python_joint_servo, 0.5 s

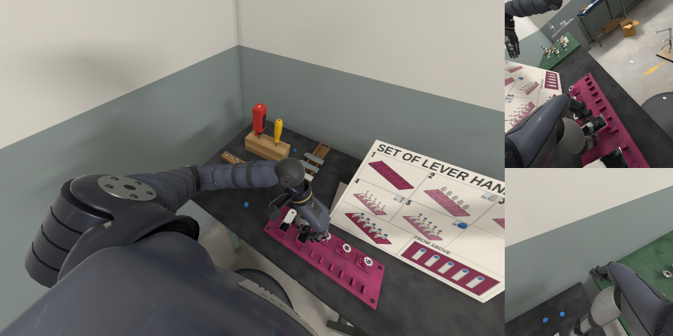R joints 52 62 -13 56 71 -71 36, 617 -614 1127, 38 57 -73, 70 -69 -17, 96, tips 15 -12 123, 21 106 124, 4 106 125, -13 107 122, -28 104 102. L joints 34 29 -53 124 64 -80 -18, 334 2 939, -4 -1 -100, 1 100 -1, 21, tips 15 -28 124, 23 -63 126, 6 -64 125, -10 -43 56, -22 -42 51. Torso joints 754. Base. Head 35 52. Camera 112 43 1458, 50 35 -79, 57 -82 0
right.servo_j([0.908, 1.087, -0.218, 0.978, 1.247, -1.240, 0.637])
right.gripper.move(0.096)
right.move_thumb(0.015, -0.012, 0.123)
right.move_index(0.021, 0.106, 0.124)
right.move_middle(0.004, 0.106, 0.125)
right.move_ring(-0.013, 0.107, 0.122)
right.move_little(-0.028, 0.104, 0.102)
left.servo_j([0.595, 0.512, -0.933, 2.170, 1.118, -1.394, -0.316])
left.gripper.move(0.021)
left.move_thumb(0.015, -0.028, 0.124)
left.move_index(0.023, -0.063, 0.126)
left.move_middle(0.006, -0.064, 0.125)
left.move_ring(-0.010, -0.043, 0.056)
left.move_little(-0.022, -0.042, 0.051)
torso.move(0.754)
base.move(0.000, 0.000, 0.000)
head.move(0.611, 0.910)

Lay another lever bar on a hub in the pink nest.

right.servo_j([0.907, 1.088, -0.218, 0.981, 1.248, -1.240, 0.638])
left.servo_j([0.587, 0.512, -0.949, 2.164, 1.101, -1.386, -0.336])
left.gripper.move(0.006)
left.move_thumb(0.016, -0.050, 0.117)
left.move_index(0.022, -0.051, 0.122)
left.move_middle(0.006, -0.055, 0.121)
left.move_ring(-0.011, -0.042, 0.056)
left.move_little(-0.021, -0.042, 0.051)
